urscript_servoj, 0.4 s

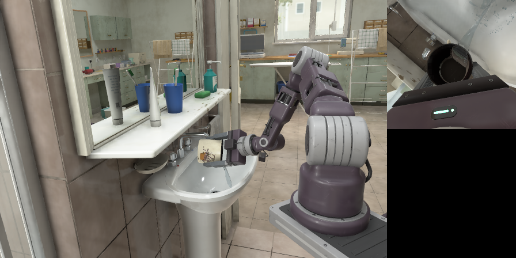R joints 41 69 26 113 -50 -52 -71, 670 -64 902, 85 43 -32, -49 40 -78, 85. Camera -204 401 1294, 87 -40 -29, -44 -90 -5
servoj([0.7147, 1.2089, 0.4553, 1.9654, -0.8761, -0.9013, -1.2364])
rq_move(58)

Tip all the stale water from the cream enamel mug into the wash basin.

servoj([0.8663, 1.2878, 0.5861, 1.9373, -1.0049, -0.8390, -0.8311])
rq_move(82)
